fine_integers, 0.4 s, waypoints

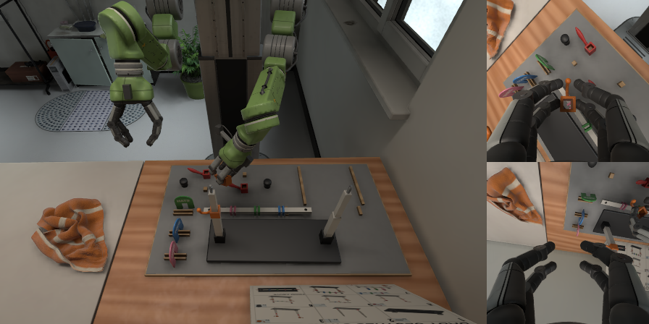R 529 -195 335, 47 -1 -88, -16 98 -10, 38, tips 18 -27 147, 18 27 147, -18 27 147, -18 -27 146. L 502 -3 164, -5 -43 -90, -75 61 -25, 15, tips 19 16 147, 18 -15 146, -18 -18 147, -18 18 147. Base. Camera 999 80 786, -66 -2 -75, -2 100 -2
52900,-19486,33462,-2521,26419,-744,3831,1835,-2694,14683,1842,2737,14667,-1842,2727,14650,-1842,-2722,14643,50163,-268,16358,11665,-26089,5552,1530,1886,1606,14652,1842,-1524,14647,-1842,-1807,14712,-1842,1803,14703,0,0,0

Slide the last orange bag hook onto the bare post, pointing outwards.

52884,-19489,33473,-2497,26405,-735,3791,1835,-2702,14682,1842,2745,14661,-1842,2736,14644,-1842,-2731,14637,51669,3066,18445,8108,-28828,4612,1577,1883,1627,14659,1842,-1556,14658,-1842,-186,14095,-1842,302,14103,7,-5,-2
